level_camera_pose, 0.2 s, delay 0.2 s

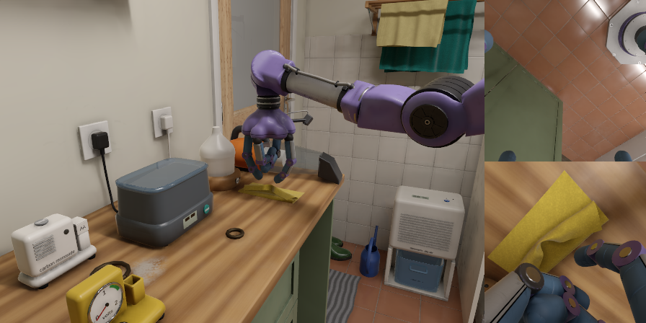R 64 313 863, 0 100 0, -53 0 -85, 0, tips 0 20 148, 27 0 179, 0 -24 109, -27 0 179. L -120 133 -113, 0 100 0, 45 0 89, 195, tips 0 110 179, 110 0 179, 0 -110 179, -110 0 179. Camera 379, -1 30 95, 100 2 0
R516578466500600500447500415000t500500500i500500500m500500500r500500500 L470533222500600500545500589195t500500500i500500500m500500500r500500500

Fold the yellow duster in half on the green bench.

R514588467500600500446500416000t500511484m500498504
